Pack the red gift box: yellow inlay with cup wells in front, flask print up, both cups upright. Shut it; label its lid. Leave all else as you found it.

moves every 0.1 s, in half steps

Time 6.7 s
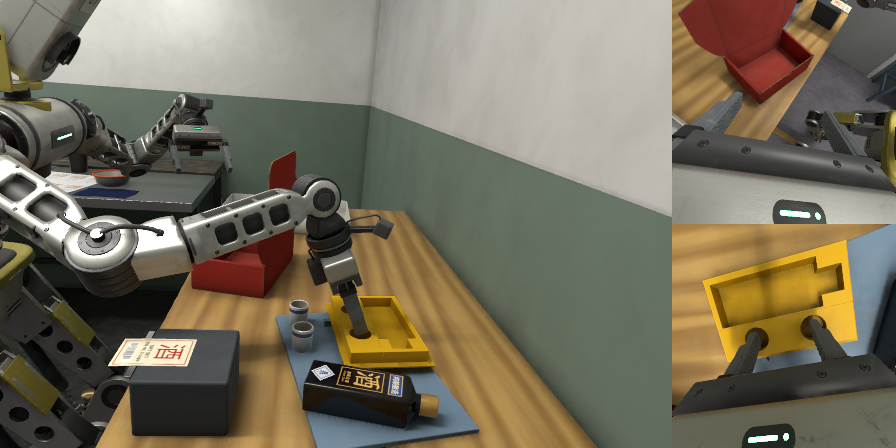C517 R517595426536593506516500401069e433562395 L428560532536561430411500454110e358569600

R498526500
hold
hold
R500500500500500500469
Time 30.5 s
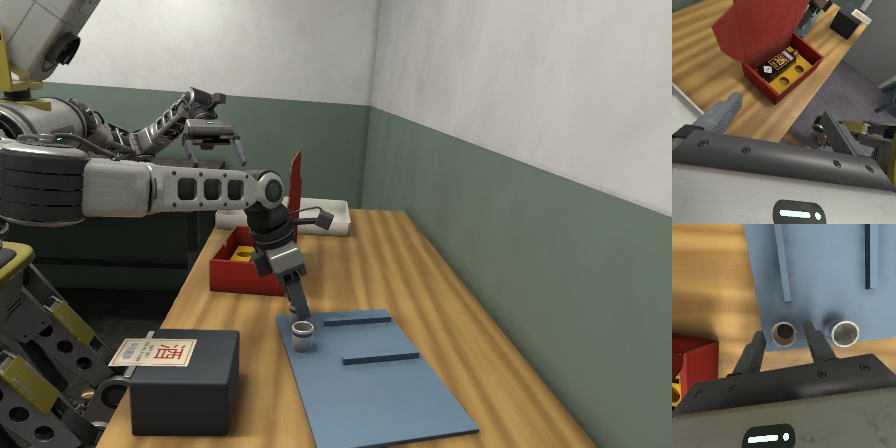C517 R494596435533594511533500406054e426534376 L436556538543562435417500445110e360562603

hold
hold
R500498500500500500470
hold
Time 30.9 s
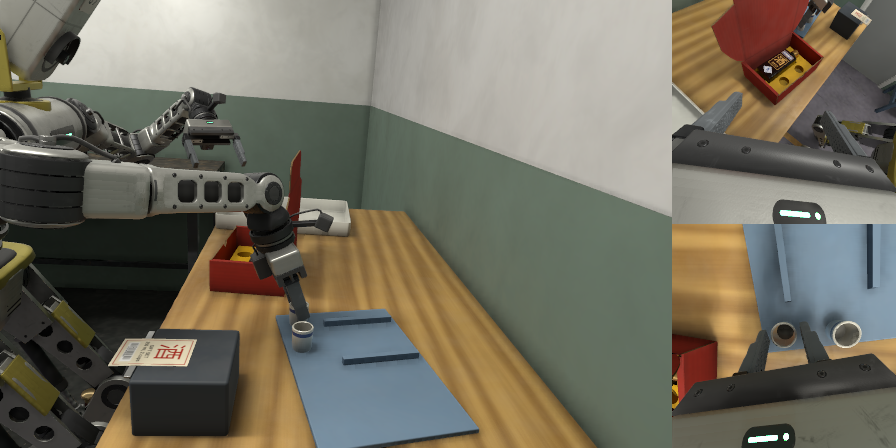C517 R494596435533594511533500406031e426535377 L436556538543562435417500445110e360562603

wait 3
R500500500500500500492
hold
hold
R498468500500500500490
R494434500
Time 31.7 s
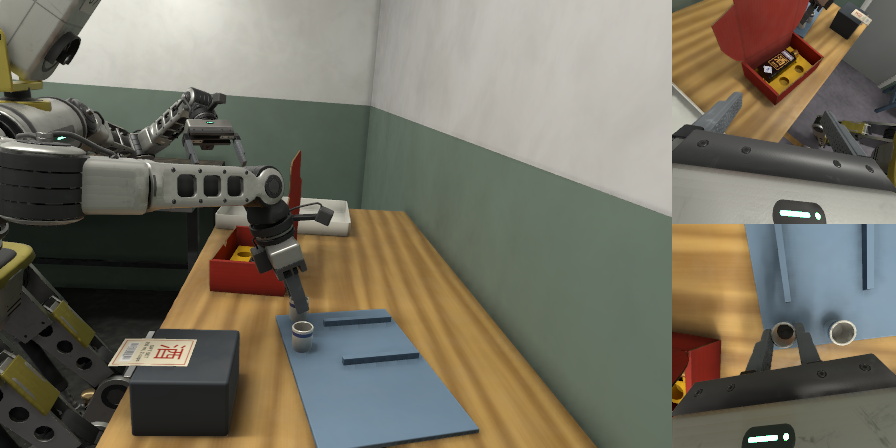C517 R493591435533594512533500406031e426534376 L436556538543562435417500445110e360562603

R474416501500502500500
R452414499500504500500
R432418498500506500500
R422428504500506500500
